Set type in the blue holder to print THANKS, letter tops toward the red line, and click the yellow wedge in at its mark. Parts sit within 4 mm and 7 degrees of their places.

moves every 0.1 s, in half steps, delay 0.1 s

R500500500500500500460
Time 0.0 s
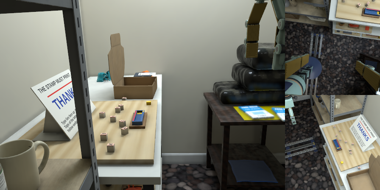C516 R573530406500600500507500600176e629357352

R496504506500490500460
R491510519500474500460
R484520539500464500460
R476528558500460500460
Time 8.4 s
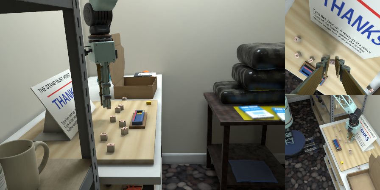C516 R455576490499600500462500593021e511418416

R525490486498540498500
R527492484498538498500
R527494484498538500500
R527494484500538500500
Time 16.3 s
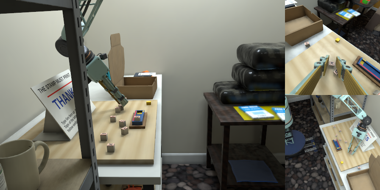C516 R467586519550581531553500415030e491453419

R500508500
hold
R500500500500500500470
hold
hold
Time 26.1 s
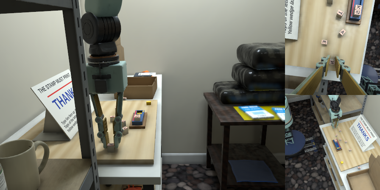C516 R468588425500600500600500492021e504397390

R510444525
R517442555
R529448578
R532464590
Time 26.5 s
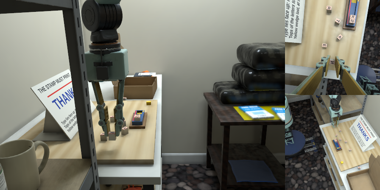C516 R470578430500600501600500493021e510391389

R534478598
R536486600
R536492600
R536496600
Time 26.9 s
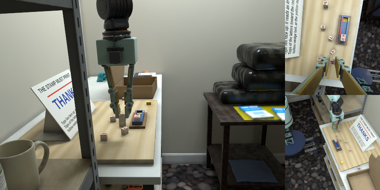C516 R477572450500600499600500493021e520391398

R536504600
R536510598
R532518588
R527526574
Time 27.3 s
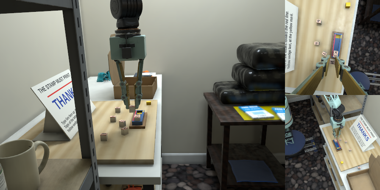C516 R484572470500600499600500493021e526397409

R515532543
R505532518
R500520502
hold
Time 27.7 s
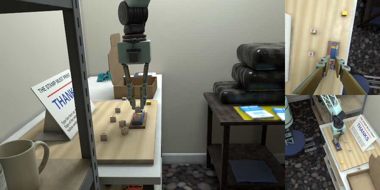C516 R488578481500600499600500492021e528404416

hold
hold
R498508498500498500500
R498516496500496500500
